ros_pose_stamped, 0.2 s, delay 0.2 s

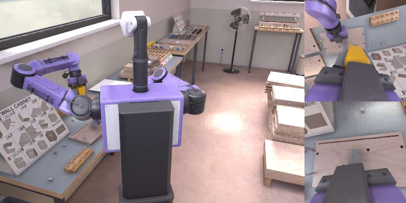R 483 242 836, 33 60 -73, 88 -48 0, 0. L 427 284 1047, -20 -16 -97, -62 79 0, 46. Base. Camera -989 126 1663, 89 -15 -42, -16 -99 1
right_pose: {position: {x: 0.4831, y: 0.2419, z: 0.8362}, orientation: {x: -0.801, y: -0.474, z: -0.316, w: 0.186}}
right_gripper: {position: 0.0000}
left_pose: {position: {x: 0.4270, y: 0.2841, z: 1.0472}, orientation: {x: 0.324, y: -0.937, z: 0.044, w: 0.123}}
left_gripper: {position: 0.0462}
base: {forward: 0.0000, left: 0.0000, turn_left: 0.000}

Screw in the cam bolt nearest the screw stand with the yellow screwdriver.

right_pose: {position: {x: 0.4829, y: 0.2413, z: 0.8252}, orientation: {x: -0.804, y: -0.475, z: -0.308, w: 0.182}}
left_pose: {position: {x: 0.3462, y: 0.2893, z: 1.0206}, orientation: {x: 0.137, y: -0.981, z: 0.018, w: 0.133}}
left_gripper: {position: 0.0364}
